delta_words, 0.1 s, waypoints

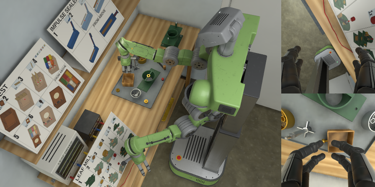R -205 1478 1094, 0 100 0, -8 0 -100, 18, tips 18 -18 146, 18 15 146, -18 15 146, -18 -15 146. L -123 1432 428, 0 100 0, -55 0 83, 126, tips 18 74 147, 18 -74 147, -18 -74 147, -18 74 147. Base. Camera 1580, -7 85 52, 100 8 0

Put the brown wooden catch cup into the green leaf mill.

R right 0 tipaway 0 open 3t500500500i500504501m500504501r500496501 L away 1 B500500500
